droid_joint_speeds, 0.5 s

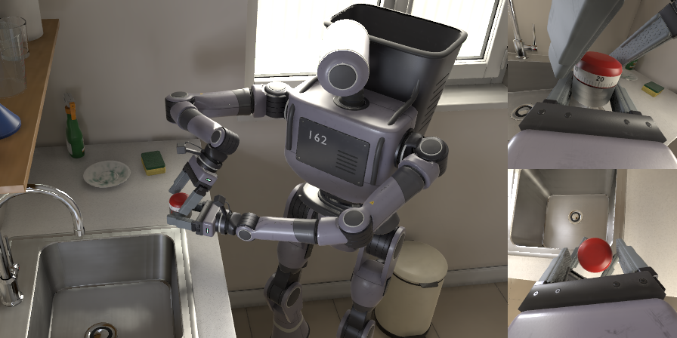R joints 87 47 -79 116 -126 104 94, 495 -263 162, 52 -32 -79, -53 -85 0, 84. L joints 69 -10 -95 59 -104 -11 -2, 495 -276 115, 33 -94 -1, -94 -33 3, 65. Torso joints 416. Camera 1505 645 1229, -68 -45 -58, -58 81 4

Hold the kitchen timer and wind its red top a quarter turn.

[-0.04, 0.28, 0.06, 0.15, 0.07, -0.45, -0.61, 0.11, 0.00, 0.00, 0.00, 0.00, 0.00, 0.00, 0.00, 0.42, 0.000]
